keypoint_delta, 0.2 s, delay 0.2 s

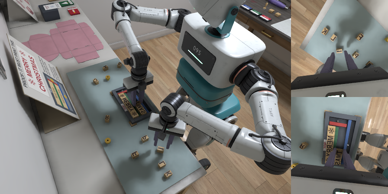R 11 776 640, 0 100 0, 86 0 51, 27. L 120 761 408, 0 100 0, -97 0 22, 40. Base. Camera 1626, 5 75 65, 100 -7 0

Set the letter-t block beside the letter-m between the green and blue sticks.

R500506498488500493513501508 L500500500496500501505500499 B500500500
